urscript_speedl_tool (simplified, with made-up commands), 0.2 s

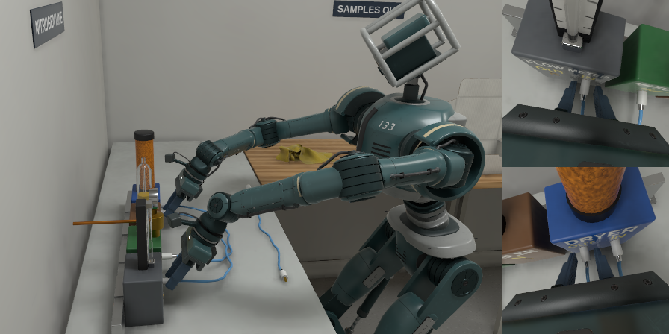R -218 633 1358, -56 82 -11, -18 0 98, 32. L -155 635 1000, -56 83 -8, -16 -1 99, 32. Base. Camera 1472, 1 34 94, 100 -4 0

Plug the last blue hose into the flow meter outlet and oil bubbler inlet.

right: speedl(in_tool([0.000, 0.000, 0.000, 0.00, 0.00, 0.00]), a=5)
right: rq_move(180)
left: speedl(in_tool([0.003, 0.002, -0.002, 0.00, 0.00, 0.00]), a=5)
left: rq_move(180)
set_base([0.000, 0.000, 0.00])
